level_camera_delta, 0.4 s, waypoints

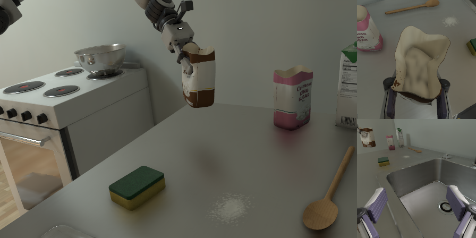R -400 263 134, 89 7 45, 45 4 -89, 96. L 29 185 820, 40 65 -64, -84 -2 -54, 39. Camera 1272, -4 37 93, 99 11 0

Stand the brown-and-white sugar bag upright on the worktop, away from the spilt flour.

R500501499500500500500 L484509513501467499494
